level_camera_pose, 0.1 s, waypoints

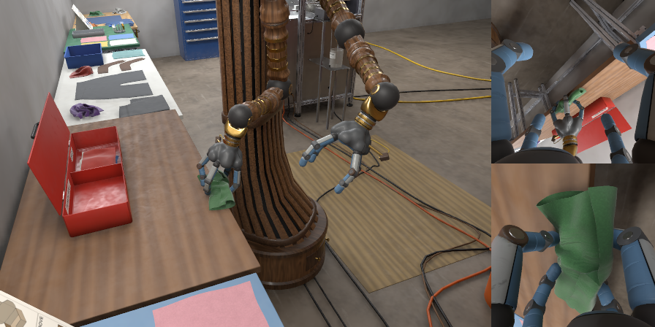R -139 741 1093, -37 92 -14, 85 28 -44, 64, tips 0 -41 179, 42 2 179, 2 42 179, -41 0 178. L 228 608 964, -57 81 -15, 28 2 -96, 160, tips 0 89 179, 90 0 179, 0 -90 179, -90 0 179. Base. Camera 1599, -2 51 86, 100 3 0
R465685523463592486585528456064t500500500i500500500m500500500r500500500 L557652491443581485528502404160t500500500i500500500m500500500r500500500 B500500500

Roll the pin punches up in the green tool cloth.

R466684524448584481580539453061i498499499m498497499 L557652491443581486528503404159t500501500i501500499r500500499
